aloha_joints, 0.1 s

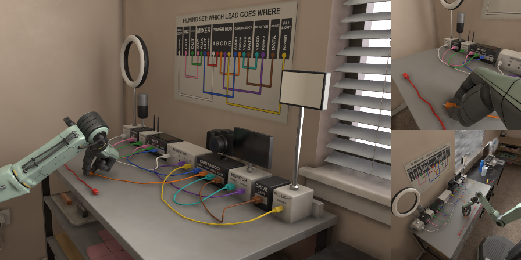R joints 4 12 113 45 -104 -8, 520 147 818, -32 42 -85, 82 57 -3, 0, tips 20 42 148, 22 70 150, 8 52 81, -14 49 72. Torso joints 524. Base. Camera 332 -1006 1217, 44 87 -22, 89 -45 3
[0.077, 0.201, 1.964, 0.792, -1.810, -0.143, 0.00, 0.020, 0.042, 0.148, 0.022, 0.070, 0.150, 0.008, 0.052, 0.081, -0.014, 0.049, 0.072, 0.524, 0.000, 0.000, 0.000]

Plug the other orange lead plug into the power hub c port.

[0.079, 0.211, 1.974, 0.796, -1.825, -0.129, 0.00, 0.020, 0.046, 0.147, 0.023, 0.065, 0.148, 0.008, 0.053, 0.078, -0.014, 0.049, 0.071, 0.524, 0.000, 0.000, 0.000]
